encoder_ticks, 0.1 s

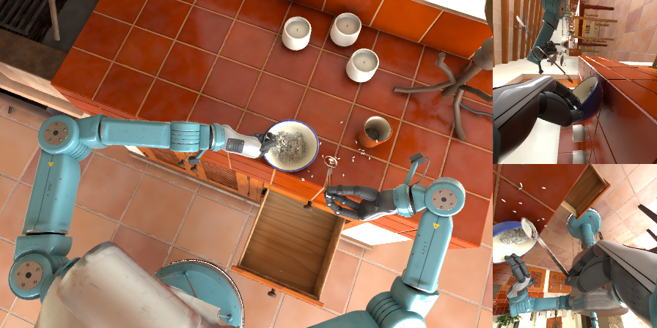R joints 97 56 -52 73 -42 115 -36, 508 -270 1059, -6 100 -4, -49 -6 -87, 0, tips 15 37 124, 18 51 126, 4 48 124. L joints 105 25 -86 99 66 -29 -23, 611 -78 955, 68 -31 -67, 17 95 -26, 0, tips 16 -42 124, 23 -55 124, 4 -56 125. Torso joints 157. Camera 305 -156 1857, 24 10 -97, 37 -93 -1
3156,2687,1459,2874,1573,3356,1636,0,15,37,124,18,51,126,4,48,124,3244,2332,1074,3175,2801,1720,1785,0,16,-42,124,23,-55,124,4,-56,125,157

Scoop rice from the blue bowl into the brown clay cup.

3211,2720,1344,2925,1620,3359,1529,0,16,61,114,19,34,118,5,41,120,3245,2332,1076,3177,2799,1719,1788,0,23,-69,110,19,-36,114,5,-43,117,155
